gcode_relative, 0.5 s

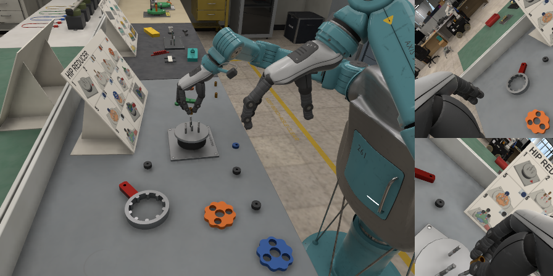R 639 -261 972, 0 1 -100, 99 -11 0, 2, tips 15 37 124, 24 54 126, 6 55 125. L 533 93 1150, 0 0 -100, -100 0 0, 96, tips 15 12 123, 21 -106 124, 4 -106 125. Base. Camera 750 490 1409, -18 -79 -58, -98 19 3

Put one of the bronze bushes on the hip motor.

T1 G91 G1 X-1.2 Y-6.6 Z-8.2 A-0.2 B0.0 C-0.1 S0.0
